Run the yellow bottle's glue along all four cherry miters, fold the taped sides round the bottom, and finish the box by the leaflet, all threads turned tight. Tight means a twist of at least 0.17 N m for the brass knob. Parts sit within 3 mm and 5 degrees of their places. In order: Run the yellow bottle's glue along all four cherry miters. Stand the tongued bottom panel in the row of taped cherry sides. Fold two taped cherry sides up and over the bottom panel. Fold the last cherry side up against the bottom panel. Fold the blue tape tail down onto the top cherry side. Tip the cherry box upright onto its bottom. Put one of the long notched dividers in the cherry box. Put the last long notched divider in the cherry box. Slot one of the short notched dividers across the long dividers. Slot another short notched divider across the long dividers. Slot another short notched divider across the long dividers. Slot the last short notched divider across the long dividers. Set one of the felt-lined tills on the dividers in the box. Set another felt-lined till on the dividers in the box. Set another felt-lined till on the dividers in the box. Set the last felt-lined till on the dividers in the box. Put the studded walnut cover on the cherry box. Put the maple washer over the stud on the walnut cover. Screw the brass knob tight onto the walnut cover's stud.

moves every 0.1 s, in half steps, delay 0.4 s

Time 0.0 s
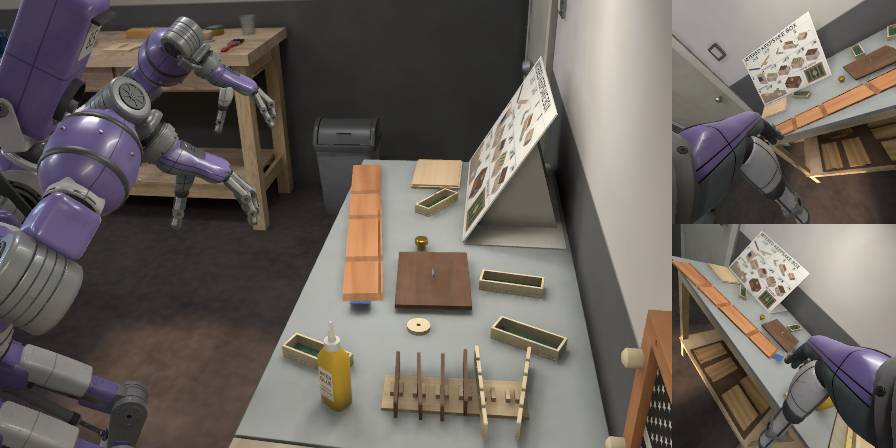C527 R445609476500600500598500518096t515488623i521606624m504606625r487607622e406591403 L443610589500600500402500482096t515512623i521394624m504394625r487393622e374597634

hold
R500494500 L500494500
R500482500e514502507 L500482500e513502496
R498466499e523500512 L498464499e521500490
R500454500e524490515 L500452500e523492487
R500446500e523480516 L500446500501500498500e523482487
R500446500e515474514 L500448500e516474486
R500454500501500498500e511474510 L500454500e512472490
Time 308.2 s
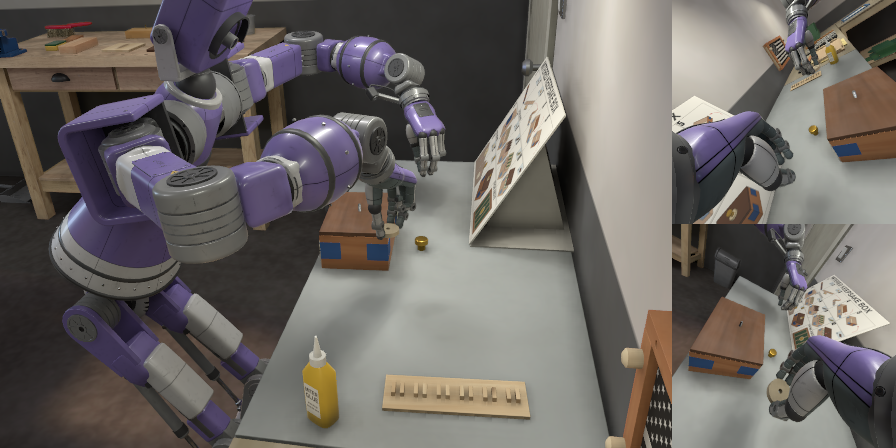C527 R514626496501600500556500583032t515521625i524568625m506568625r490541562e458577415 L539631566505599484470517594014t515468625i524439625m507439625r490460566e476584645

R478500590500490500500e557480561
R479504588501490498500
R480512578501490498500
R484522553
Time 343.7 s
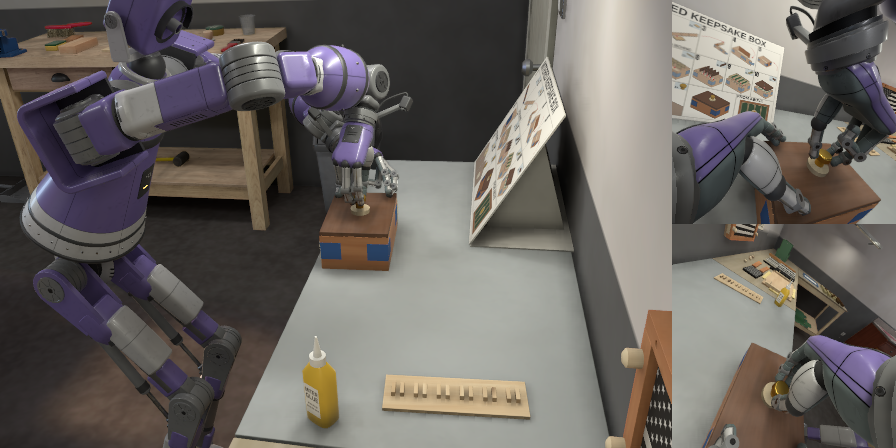C527 R503631535500600499461499408019t515529625i525563626m506563625r490543556e462563510 L506636551490561421402507517088t519504625i523401626m509401625r490459565e464600665

R500500500501390498500t500495499i499505500m500505500r500499505e469464437
R500500500501386498500r500500507e468484418
R500500500500388500500t499500500r500499506
R503500499502390501500t500501500
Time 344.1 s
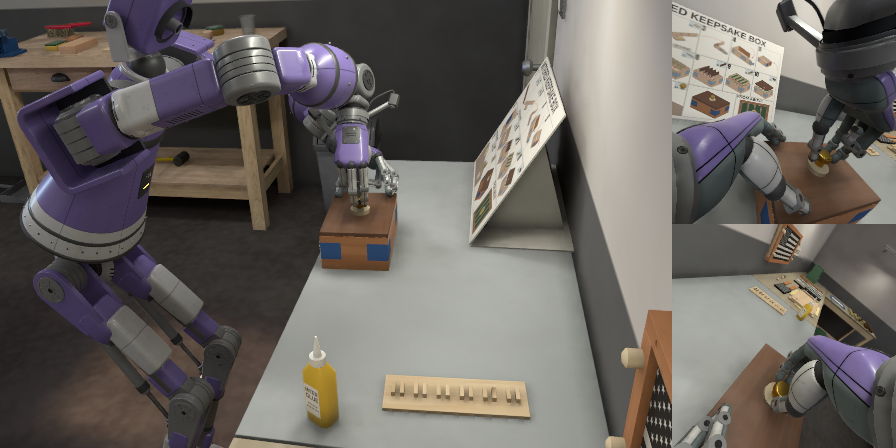C527 R504631535500600500498500400025t515527625i525566626m506566625r490542556e460559506 L506636552490561421402507517088t519504625i523401626m509401625r490459565e464600665

R501500498502390501500r500499503
R500500500500388500500e447514410
R501500498500392500500
R501500498502402501500e457518440
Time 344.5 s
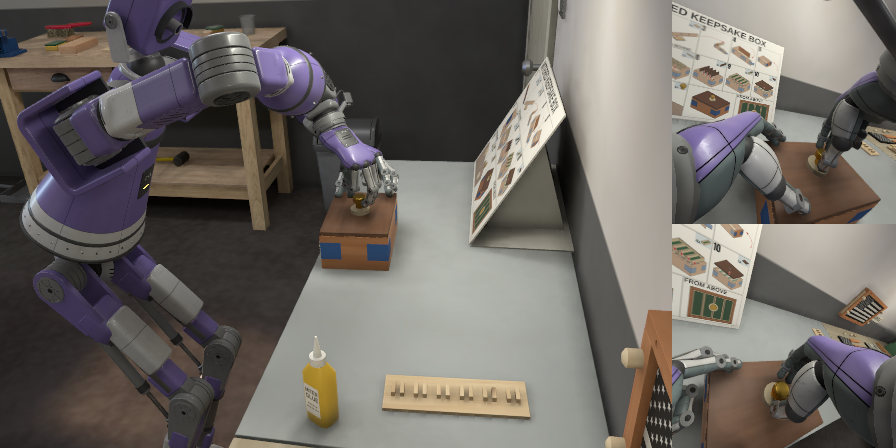C527 R504631535500600500578500437034t515522624i524571626m506571626r490541564e452556485 L506636551490561421402507517089t519505625i523401626m509401625r490459565e464600665

R502502496502410501500
R503502499502416501500
R505502498503422499500
R505500498503424499500e499554479
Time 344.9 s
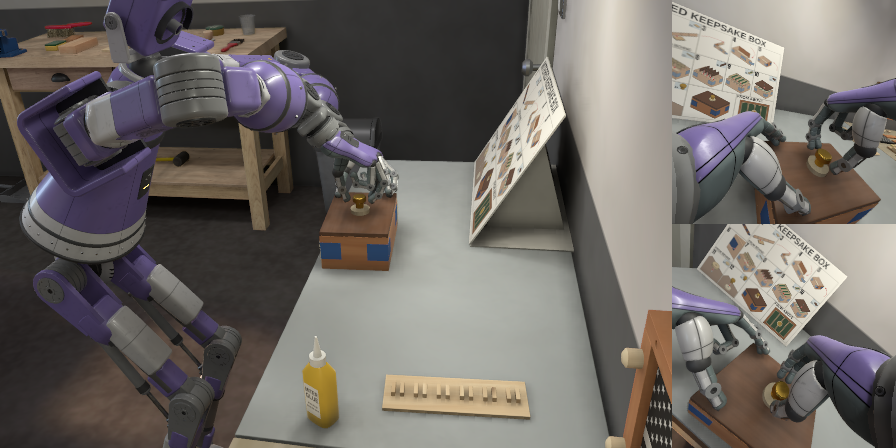C527 R503631535499600499600501503034t515523624i524571626m506571626r490540566e444558471 L506636552490561421402507517089t519504625i523401626m509401625r490459565e464600665

R503500499500422500500e509586482 Le500502500
R501502498500414500500e523606498
R502502496500410500500t500502500i500496500m500497500e535594520
R501504498500398500500t500504500i500494500m500495500
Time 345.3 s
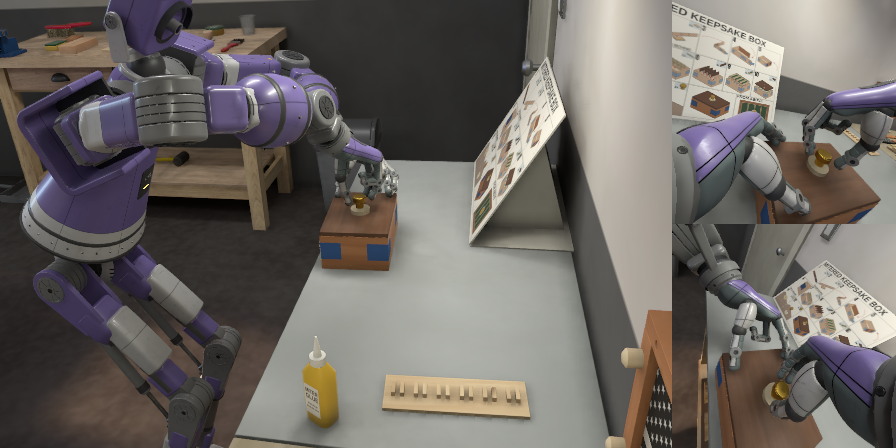C527 R503631535500600500579501561034t515523624i524571626m506571626r490540566e439563464 L506636551490561421402507517089t519504625i523401626m509401625r490459565e464600665

R501504503500398500500t500504500i500494500m500494500
R501498503501438498500t500504500i500494500m500494500
R502500501500492500500t500504500i500494500m500494500
R501500498498550499500t500504500i500496500m500494500e475484469
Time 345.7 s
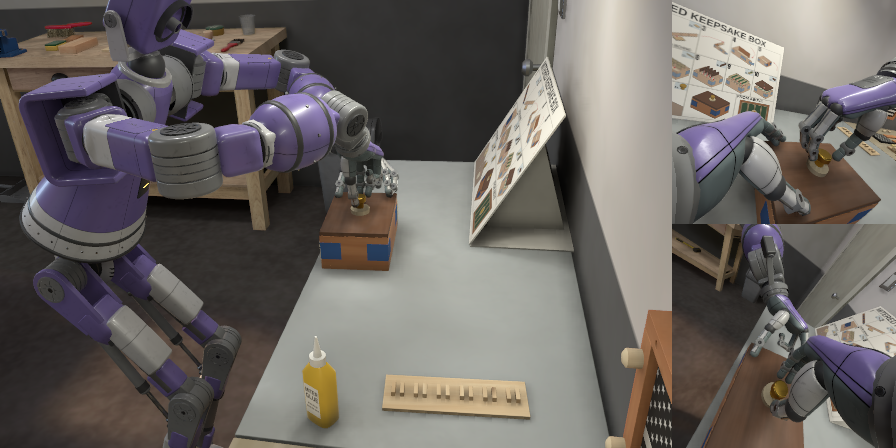C527 R504631534499600500523500597031t515523624i524569626m506570626r490540566e446585466 L506636551490561421402507517089t519505625i523401626m509401625r490459565e464600665

R502502496497588501500t501500500m500499499
R501500498500600500500t501506498i499495498m500496498r500500499e453456451
R501500498501594498500t502512496i498491497m499493496r500500497
R501500498501588498500t502517495i498490496m499491496
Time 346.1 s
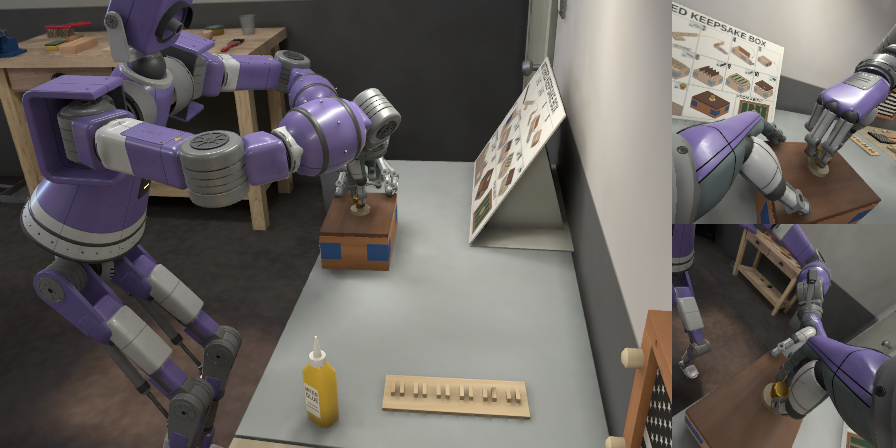C527 R504631535499600500489499599022t515527624i524564626m506564626r490540566e449587471 L506636551490561421402507517089t519505625i523401626m509401625r490459565e464600665

R501500498500586500500r500500497
R501500498500586500500i498490497r500500497e498476504 Le501500498
R500500500498590499500
R502500501498598499500i498489497r500500497
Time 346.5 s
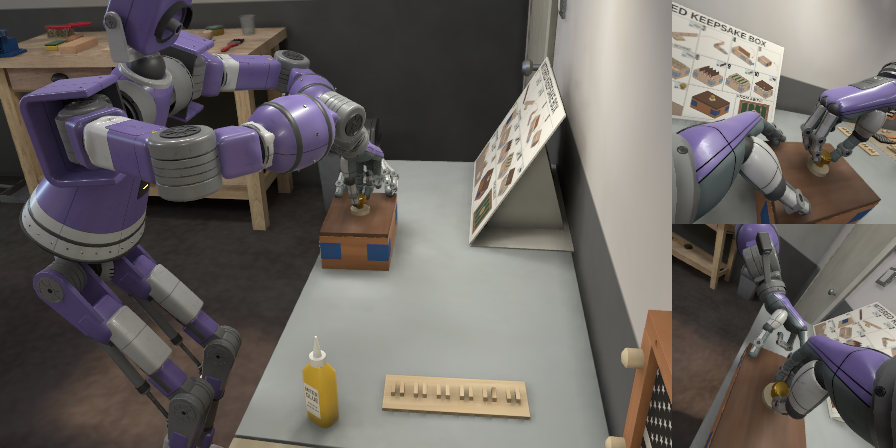C527 R504631535499600499550501587020t515529624i524563626m507563625r490540565e441579462 L506636551490561421402507517089t519504625i523401626m509401625r490459565e464600665

R502500501500606500500r500501497
R502500501500608500500
R502500501500612500500m500492497r500501497e558486579
R502500501498614499500
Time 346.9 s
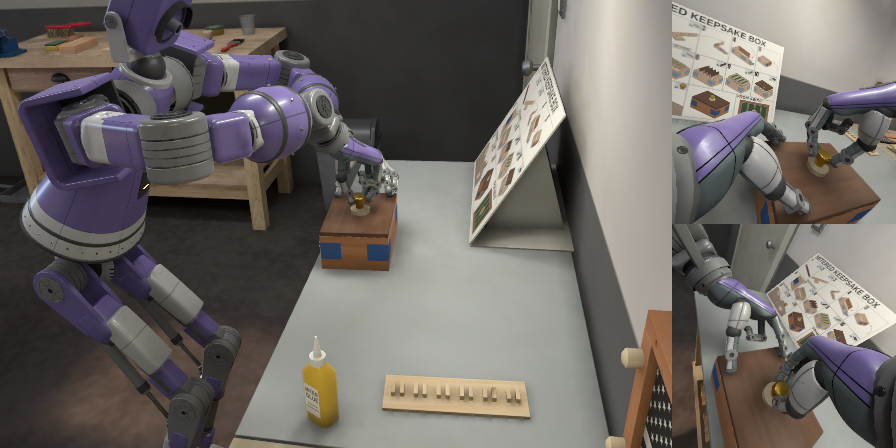C527 R503631535499600500591501541018t515530624i524563626m506562625r490540561e440574462 L506636551490561421402507517089t519504625i523401626m509401625r490459565e464600665

R500500500497612501500e553490590
R500500500499612502500i498491497r500501499e541474595 Le501498498
R502502501499614502500e532460600
R500502500499614502500e524462598
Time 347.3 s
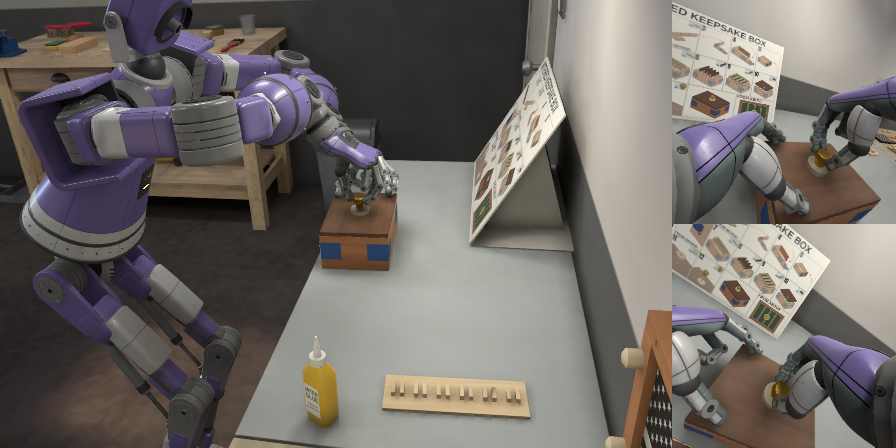C527 R504631535499600501593501464018t514529624i524562626m506562625r490541558e451572474 L506636551490561421402507517089t519504625i523401626m509401625r490459565e464600665

R500500500499612502500e517472590
R502500501500614500500e512484581
R502500501498588499500e507492560
R502500501500544500500
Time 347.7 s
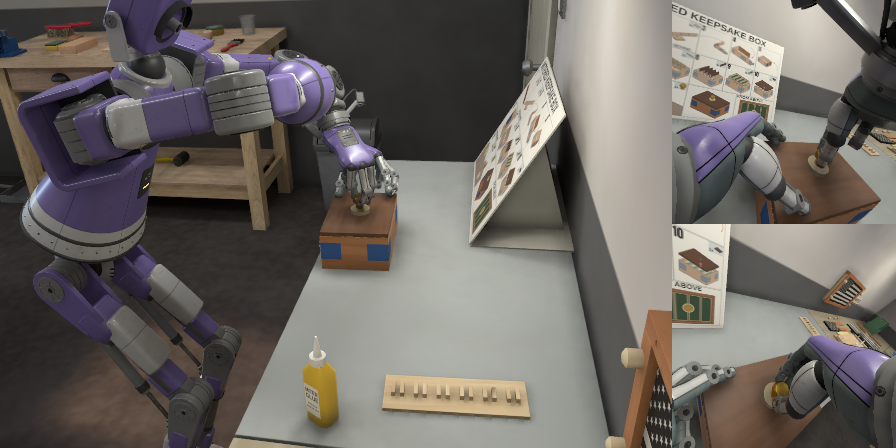C527 R504631535500600500538500407018t514529624i524562626m506562625r490542556e459567494 L506636551490561421402507517089t519504625i523401626m509401625r490459565e464600664

hold
hold
R502500501500494500500t503512497i499493498m500494498r500501500
R502502501500490500500t501504499i500498499m500498499r500501500
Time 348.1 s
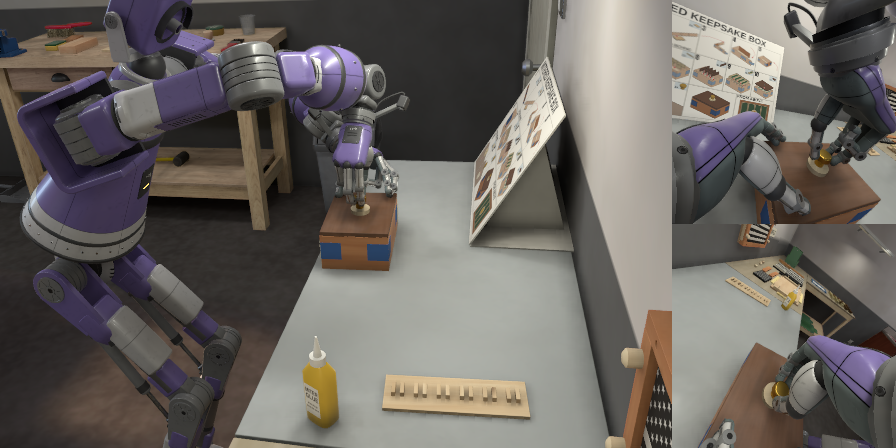C527 R504631535500600500463500407018t514529624i523562626m506562625r490542556e462563510 L506636551490561421402507517089t519504625i523401626m509401625r490459565e464600665

R502502501500488500500t500499500i500501500m500501500r500499500
R503502499500480500500t499499500i500501500m500501500r500499500
R503502499500448500500t499498500i499501500m500502500
R503502499501410498500t499497500i500502500m500502500
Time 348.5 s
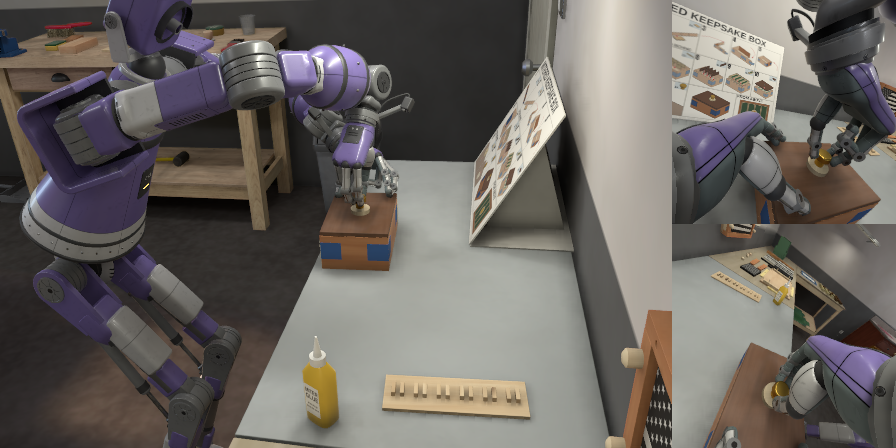C527 R504631535499600500459500409018t514529624i523562626m506562625r490543556e462563511 L506636551490561421402507517089t519504625i523401626m509401625r490459565e464600665

R500500500501392498500t500494500i500507500m500507500r500500502e475458449
R500498500500388500500m500508499r500499505
R500500500500388500500t501498501m500505500r500499505e472494418
R501500498502388501500t501500500r500499506
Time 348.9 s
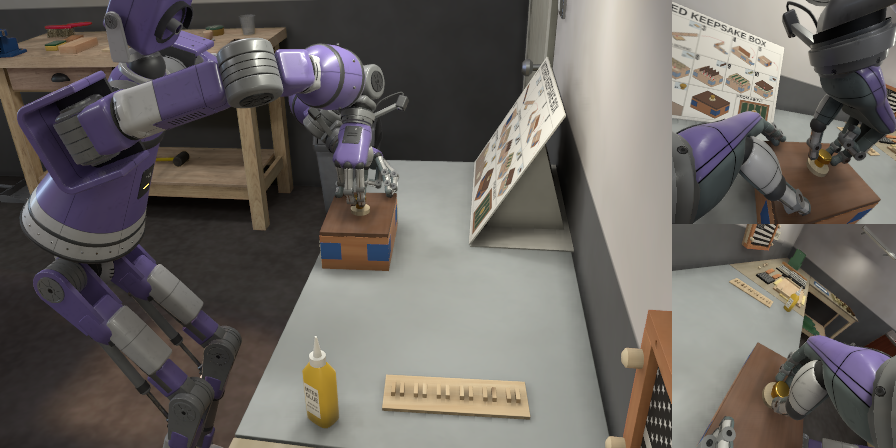C527 R504631535500600500478500402022t514527624i524564626m506564626r490542556e461561509 L506636551490561421402507517089t519504625i523401626m509401625r490459565e464600665

R501502498502390501500r500499505
R500500500500390500500r500499504e452504410
R500500500500388500500e447508414
R501500498502390501500r500500501
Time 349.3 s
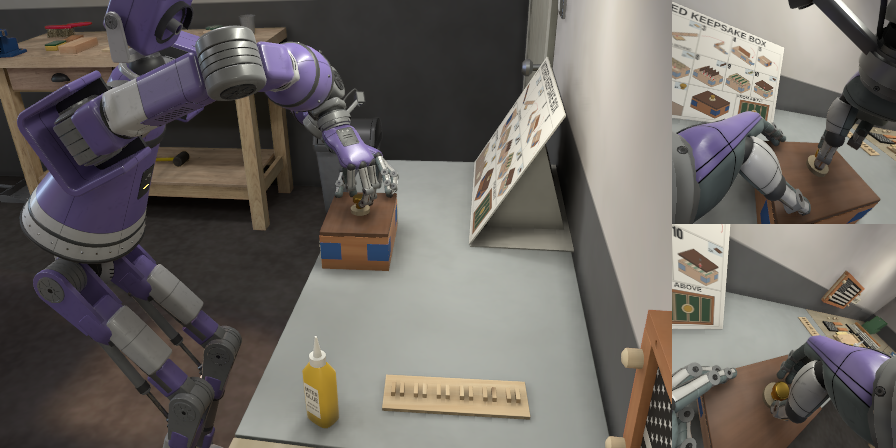C527 R504631535500600500555500417035t514522624i524571626m506572625r490541560e456555495 L506636552490560421402507517089t519504625i523401626m509401625r490459565e464600665

R502500496503400499500r500500501e454518436
R504502497503410499500
R504502497502416501500
R504502497502422501500
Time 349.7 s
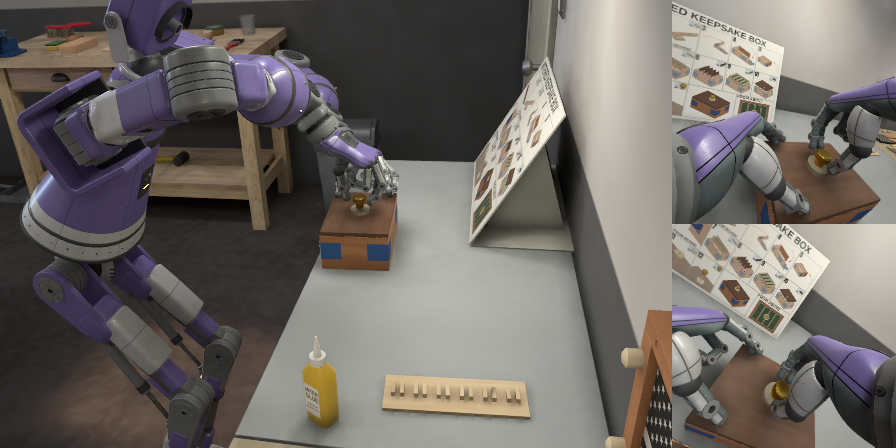C527 R504631535499600499599501483034t515523624i524571626m506571625r490540565e447557476 L506636551490560421402507517089t519504625i523401626m509401625r490459565e464600665

R505498498501426498500e498556477
R504500500501422498500e512592481
R503502499500414500500e522612496
R499504497500406500500t500502501i500495500m500497500e532596516
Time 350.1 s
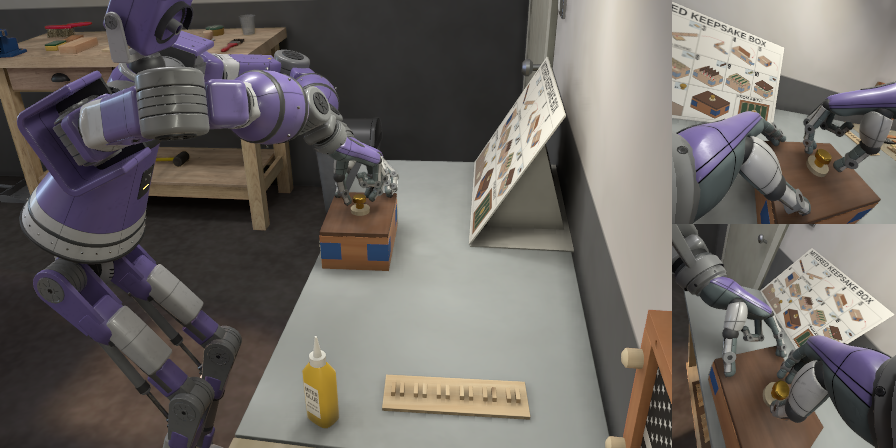C527 R503631535499600499587501549034t515523624i524571626m506571625r490540566e440561465 L506636551490561421402507517089t519504625i523401626m509401625r490459565e464600665

R501502498500398500500t500504501i500493500m500495500
R502502501500398500500t500504500i500493499m500495500
R501500503500436500500t500506500i500493500m500495500
R502500501500490500500t500506500i500498500m500495500
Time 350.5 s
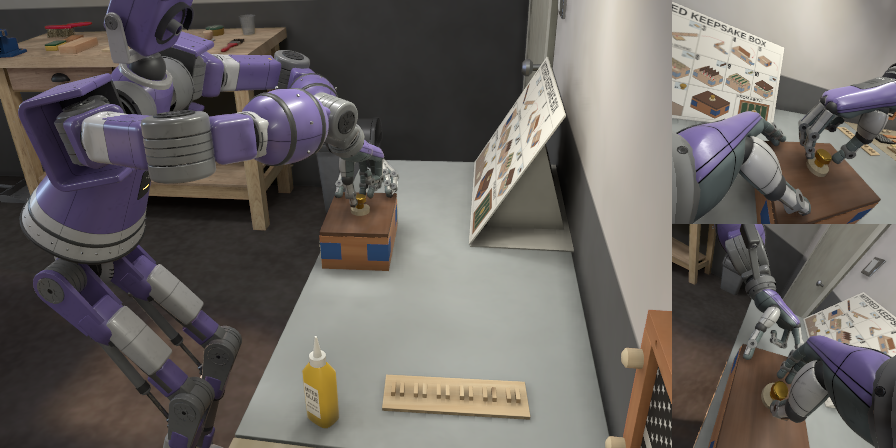C527 R504631535500600500547501588034t515523624i524571626m506571625r490540566e441577462 L506636552490561421402507517089t519504625i523401626m509401625r490459565e464600665

R501500498498550499500t500505500i500499500m500495500
R502502496498588499500t500500499m500495500e453472447
R501500498500598500500t501505498i499493498m500498498
R500500500500594500500t502512496i499490497m500495497r500500498e463448467
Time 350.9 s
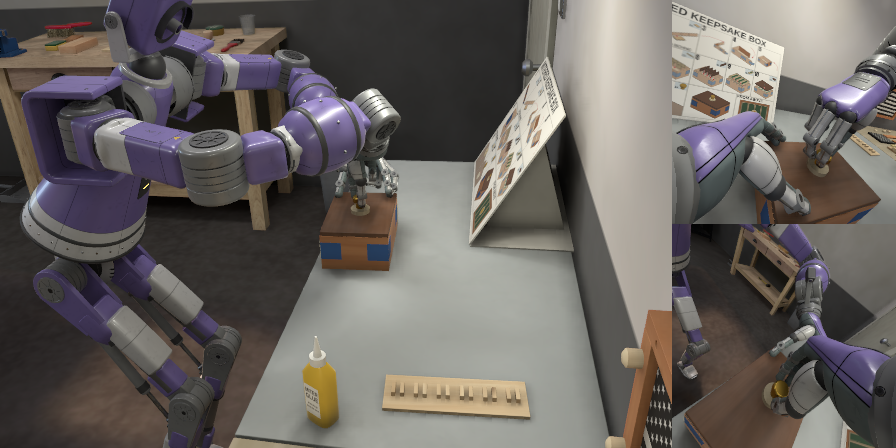C527 R504631535499600500486500599023t515527625i524564626m506565626r490540566e450586471 L506636552490560421402507517089t519505625i523401626m509401625r490459565e464600665

R500500500500588500500t503518495i498487497m500492496r500500497
R500500500501584498500t503519495e483446494
R500500500501582498500i498489497r500500497e495446506
R500500500500586500500i498489496r500500497
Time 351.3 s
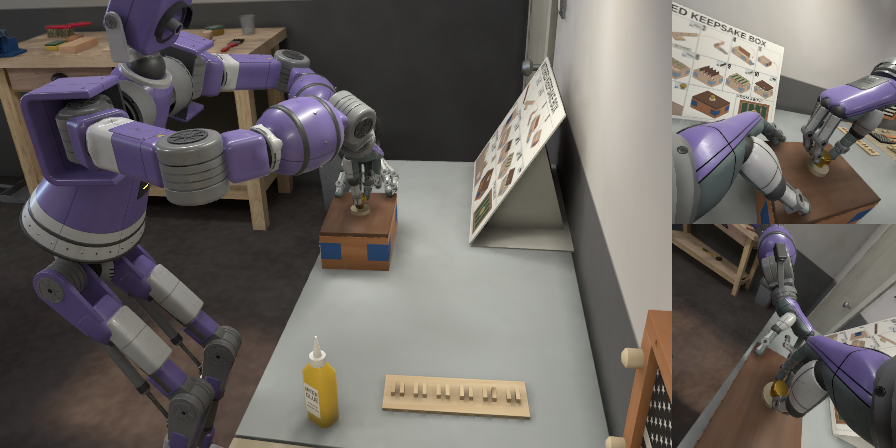C527 R504631535499600499536501593021t514528624i524565626m506563626r490540566e443582463 L506636551490561421402507517089t519504625i523401626m509401625r490459565e464600665

R502502501499592502500
R502502501500600500500t504517495r500500497
R502500501500608500500e550480564
R502502501500610500500t505518495r500501497
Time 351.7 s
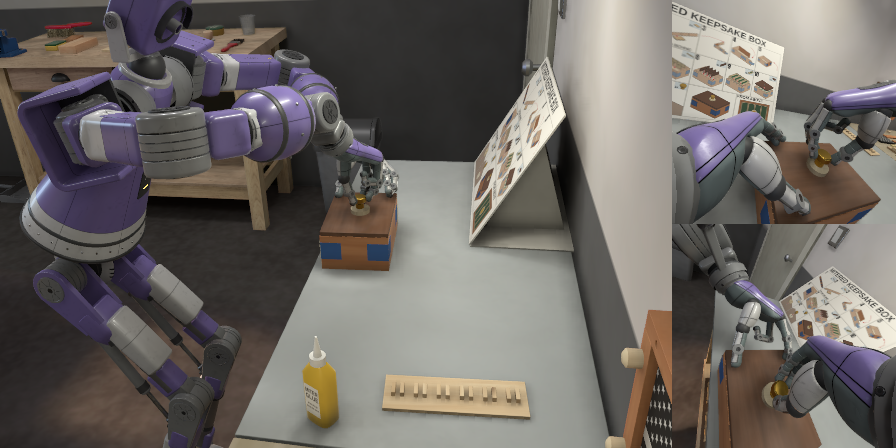C527 R504631534500600500583500556018t514530624i525563626m506562625r490540563e439571462 L506636551490561421402507517089t519504625i523401626m509401625r490459565e464600665

R504502502500612500500e556486587
R504502502500614500500
R502500501499616502500r500501498
R502502501499616502500e542512589
